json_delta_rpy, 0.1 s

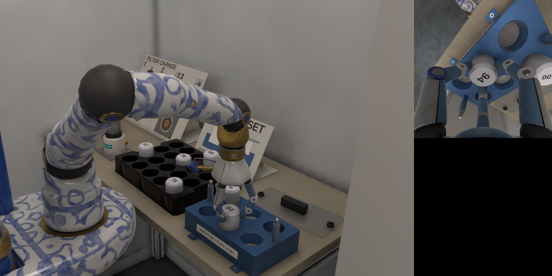R 338 -260 99, 0 0 -100, 98 21 0, 44, tips 0 -29 146, 26 15 146, -26 15 146. Base. Camera -319 -881 673, 63 68 -39, 74 -68 2

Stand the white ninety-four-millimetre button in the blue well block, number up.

{"arm": {"position": {"x": -0.1, "y": 0.2, "z": -2.5}, "grip": 0.20}}
